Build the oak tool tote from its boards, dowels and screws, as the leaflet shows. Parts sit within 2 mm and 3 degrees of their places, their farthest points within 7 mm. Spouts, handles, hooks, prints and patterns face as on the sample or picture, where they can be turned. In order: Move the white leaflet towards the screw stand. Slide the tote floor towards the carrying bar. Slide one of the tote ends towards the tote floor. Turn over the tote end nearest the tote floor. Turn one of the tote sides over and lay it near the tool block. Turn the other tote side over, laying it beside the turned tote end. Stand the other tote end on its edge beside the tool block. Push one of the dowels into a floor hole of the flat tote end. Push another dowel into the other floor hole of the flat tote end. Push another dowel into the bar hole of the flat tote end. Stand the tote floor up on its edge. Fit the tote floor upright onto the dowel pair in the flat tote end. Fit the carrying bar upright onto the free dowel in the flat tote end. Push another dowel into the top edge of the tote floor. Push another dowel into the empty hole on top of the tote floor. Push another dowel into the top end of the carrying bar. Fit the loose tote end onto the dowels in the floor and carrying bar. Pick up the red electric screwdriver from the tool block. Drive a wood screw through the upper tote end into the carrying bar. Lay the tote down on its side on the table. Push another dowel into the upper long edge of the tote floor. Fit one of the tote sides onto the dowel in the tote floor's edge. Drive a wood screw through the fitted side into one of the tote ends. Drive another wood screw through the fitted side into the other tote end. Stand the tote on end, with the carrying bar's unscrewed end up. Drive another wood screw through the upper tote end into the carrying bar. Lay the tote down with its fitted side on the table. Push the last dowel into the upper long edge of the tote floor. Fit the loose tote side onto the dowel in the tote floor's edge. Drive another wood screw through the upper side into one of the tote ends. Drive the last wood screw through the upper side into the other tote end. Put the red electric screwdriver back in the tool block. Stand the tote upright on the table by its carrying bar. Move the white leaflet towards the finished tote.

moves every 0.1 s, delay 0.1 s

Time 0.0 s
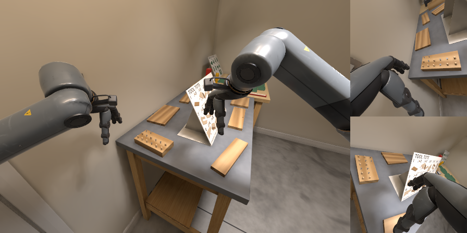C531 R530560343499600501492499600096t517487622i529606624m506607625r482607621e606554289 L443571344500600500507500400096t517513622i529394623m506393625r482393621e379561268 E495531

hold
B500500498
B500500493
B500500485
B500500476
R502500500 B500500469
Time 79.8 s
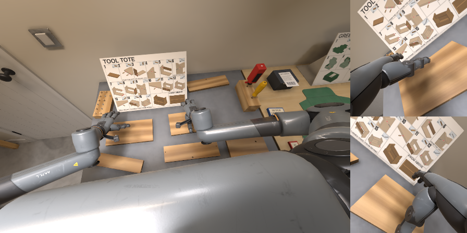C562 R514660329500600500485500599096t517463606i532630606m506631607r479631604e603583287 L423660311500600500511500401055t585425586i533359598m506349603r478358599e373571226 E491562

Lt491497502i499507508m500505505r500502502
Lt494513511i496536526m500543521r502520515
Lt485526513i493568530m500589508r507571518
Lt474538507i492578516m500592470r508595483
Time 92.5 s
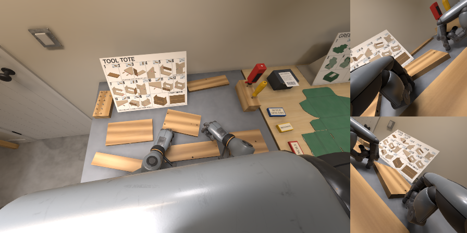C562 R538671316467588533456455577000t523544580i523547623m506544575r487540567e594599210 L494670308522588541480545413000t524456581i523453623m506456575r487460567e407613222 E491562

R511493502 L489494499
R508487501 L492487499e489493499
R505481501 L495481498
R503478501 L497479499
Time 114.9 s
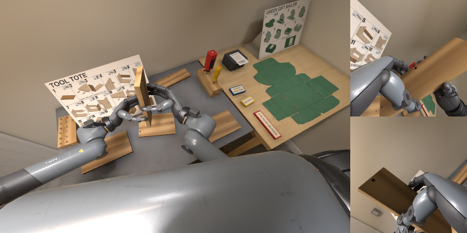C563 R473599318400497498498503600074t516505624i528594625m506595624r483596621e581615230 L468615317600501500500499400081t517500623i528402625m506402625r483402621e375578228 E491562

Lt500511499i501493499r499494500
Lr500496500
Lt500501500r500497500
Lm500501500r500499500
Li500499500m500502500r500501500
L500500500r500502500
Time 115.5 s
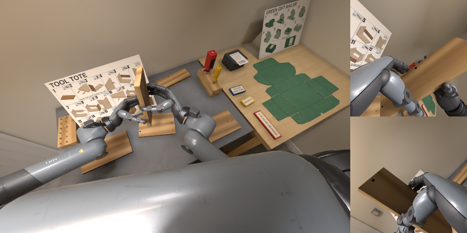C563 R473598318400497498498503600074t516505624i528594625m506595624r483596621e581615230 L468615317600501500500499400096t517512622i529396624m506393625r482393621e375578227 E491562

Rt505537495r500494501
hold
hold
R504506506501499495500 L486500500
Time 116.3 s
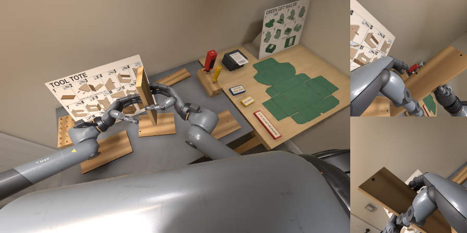C562 R475603322401509495495500600074t517504624i528594625m506595624r483595621e588613239 L460615317600501500500499400096t517511622i529395624m506395625r482395621e373572228 E491562

R513520522504496483500
R513521521504496482500 L500500499
R512521521504495482500
R512521521504495482500r500495500
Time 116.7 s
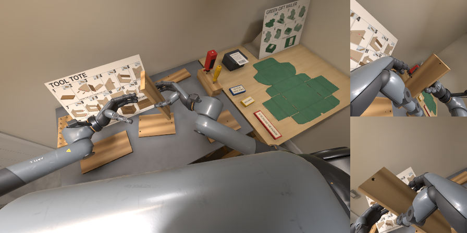C563 R481613332407535490488497599074t517504624i528594625m506595624r483595621e599605256 L456615317600501500500499400096t517511622i529395624m506395625r482395621e372570227 E491562

R512521522504496482500
R512521521504496482500
R511520521504496482500
R511521521505496482500
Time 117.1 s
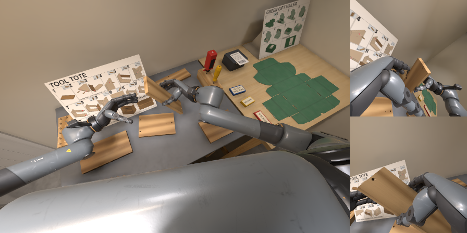C563 R486624340420558487481495598074t517504624i528594625m506595624r483595621e604594272 L456615317600501500500499400096t517511622i529395624m506395625r482395621e372570227 E491562

R512521521504495482500
R512521521504495482500
R511521521504496483500
R510522520504496483500
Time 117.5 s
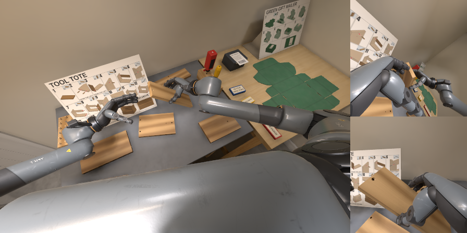C563 R491634350439578486473496596074t518504624i528594625m506595624r483595621e603586284 L456615317600501500500499400096t517511622i529395624m506395625r482395621e372570227 E491562

R510521520504495482500e489487524
R510521520504495482500e487489523
R510521521505496482500e485493520
R510522520505496482500
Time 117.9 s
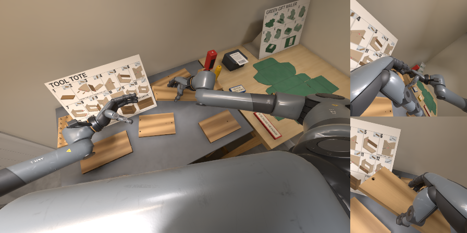C563 R497644359462592487465499594074t518504624i528594625m506595624r483595621e598581294 L456615317600501500500499400096t517511622i529395624m506395625r482395621e372570227 E491562

R510522520504496482500
R510522519504496483500
R509520519504496484500
R508517516503496486500
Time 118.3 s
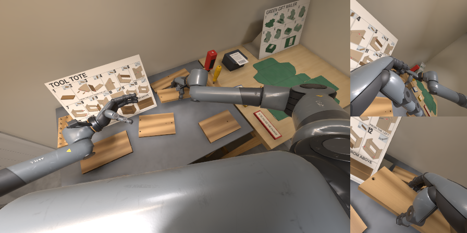C563 R502655367487599491460503592074t518504624i528595625m506595624r483595621e591580301 L456615317600501500500499400096t517511622i529395624m506395625r482395621e372570227 E491562

R506512511503497489500
R503506505
L500499499501500500500
Rt502537494r500495500
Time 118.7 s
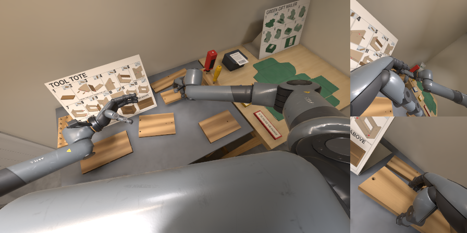C563 R505661373503600495457506590074t518504624i528595625m506595624r483595621e585581305 L456615317600501500500499400096t517511622i529395624m506395625r482395621e372570227 E491562

hold
hold
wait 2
R500498500t501537495i499479501r500494501
hold
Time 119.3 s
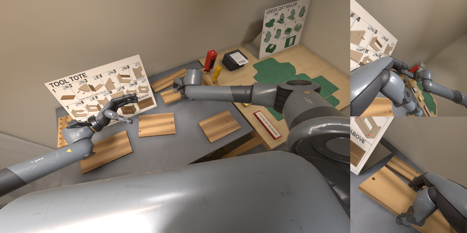C563 R505661373503600495457506590074t518505624i528595625m506595624r483595621e585581305 L456615317600501500500500400096t517511622i529395624m506395625r482395621e372570227 E491562

hold
Ri499479500r499495500
hold
R500504499501500499500
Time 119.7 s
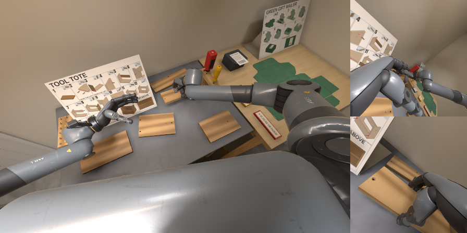C563 R505660373503600495457506590074t517504624i528594625m506595624r483595621e585581305 L456615317600501500500500400096t517511622i529395624m506395625r482395621e372570227 E491562

R499513499503500497500i499480501r499495500
R498518499505501497500
R498518500505501498500t503538495i499480501r499494501
R499514500503500498500
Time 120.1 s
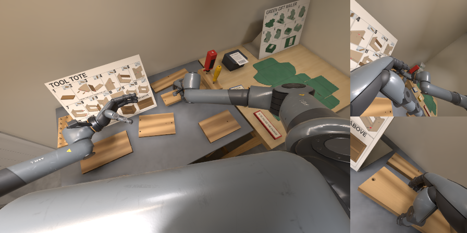C563 R504665373505600499457504590074t516504624i528594625m506595624r483595621e583585304 L456615317600501500500500400096t517511622i529395624m506395625r482395621e372570227 E491562

R499510499
R500507499501500500500i499479500r499495500
R500506499
R500504500i499479500r499495500
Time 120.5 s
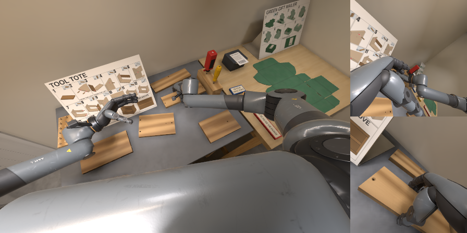C563 R504671373507600501458502591074t516504624i528594625m506595624r483595621e581588302 L456615317600501500500500400096t517511622i529395624m506395625r482395621e372570227 E491562

R500502500t504538495i499480501r499495500
Ri499480501r499495500
Ri499480501r499494500
Ri499479500r499494501
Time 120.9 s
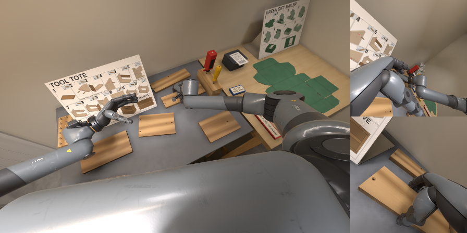C562 R504672373506600502458501591074t517504624i528594625m506595624r483595621e581589302 L456615317600501500500500400096t517511622i529395624m506395625r482395621e372570228 E491562

Rt501519499i500490501m500494500r500497500
Rt499500500i500500501m500500501r500501500
R500501500t500499500i500501500m500501500
Rt500499500i500502500m500502500r500502500
Rt500499500i500502500m500502500r500503500
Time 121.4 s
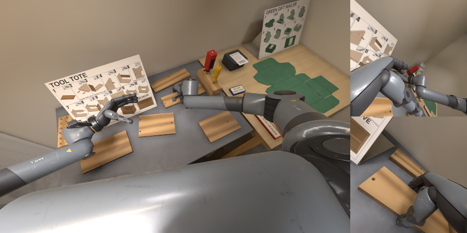C562 R504672373506600502458500591078t517502624i528596625m506596625r483596621e581589302 L456615317600501500500500400096t517511622i529395624m506395625r482395621e372570228 E491562

Rt500499500i500503500m500503500r500503500
Rt500489499i501509498m500508499r499507500
Rt500488499i501510498m500512500r499508500
Rt500492499i501508497m500512499r500505500
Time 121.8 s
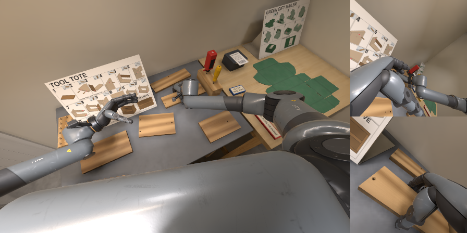C562 R504672373507600502458501591091t517494623i529603624m506602624r482602621e581589302 L456615317600501500500500400096t517511622i529395624m506395625r482395621e372570228 E491562

Ri500502500r500500499
Ri500499500m500504499r500498500
Ri500499500m500501500r500499500
Rm500496501
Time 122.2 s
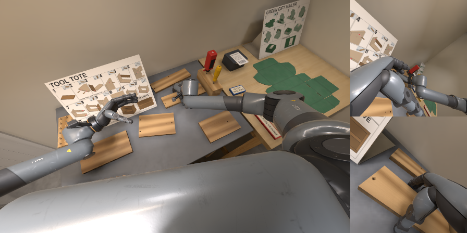C563 R504672373507600502458501591096t517490623i529606623m506612624r482604621e581589302 L456615317600501500500500400096t517511622i529395624m506395625r482395621e372570227 E491562

Rm500494501
Rm500493501
Ri500499501
Ri500498501m500496500
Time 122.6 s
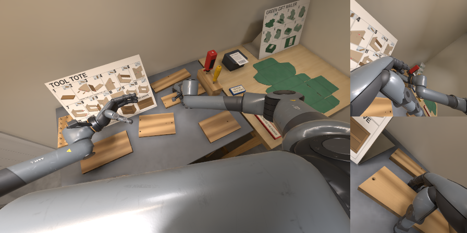C562 R504672373507600502458501591096t517490623i529605623m506606624r482604621e581589302 L456615317600501500500500400096t517511622i529395624m506395625r482395621e372570228 E491562

hold
Rm500497500
R501501500
hold
Rm500499501
hold
Rm500500501
R501499500
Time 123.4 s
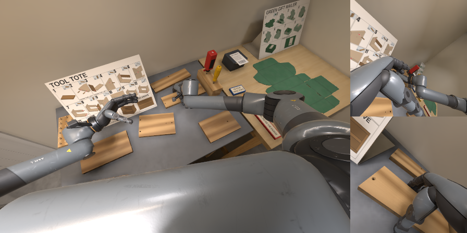C562 R504672373507600502458501591096t517490623i529603624m506604625r482604621e581589302 L456615317600501500500500400096t517511622i529395624m506395625r482395621e372570228 E491562

R501487500e505490505
R503472501
R515464503
R530466505m500500499
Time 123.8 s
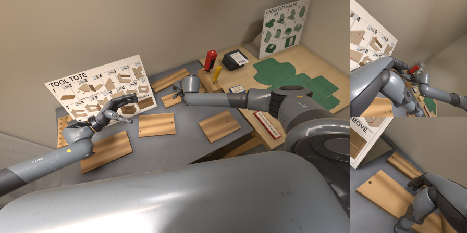C563 R506664373507600502458501591096t517490623i529603624m506604625r482604621e583585303 L456615317600501500500500400096t517511622i529395624m506395625r482395621e372570227 E491562

R542473507
R547481507
R541488506e524477491
R530491505
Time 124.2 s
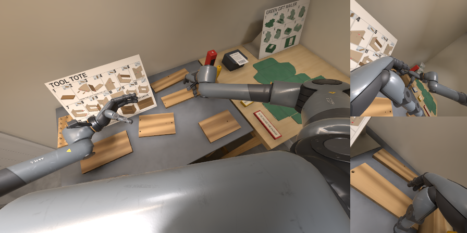C562 R523654376507600502458501591096t517490623i529603624m506604624r482604621e596575300 L456615317600501500500500400096t517511622i529395624m506395625r482395621e372570228 E491562

R515495503
hold
hold
R500500500
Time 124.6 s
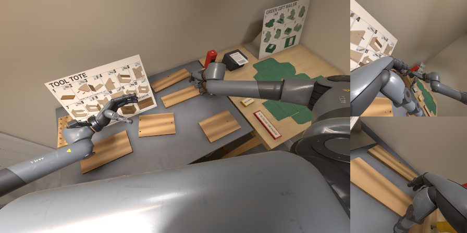C562 R529652377507600502458501591096t517490623i529603624m506604624r482604621e600570298 L456615317600501500500500400096t517511622i529395624m506395625r482395621e372570228 E491562

hold
hold
B500500505
B500500518
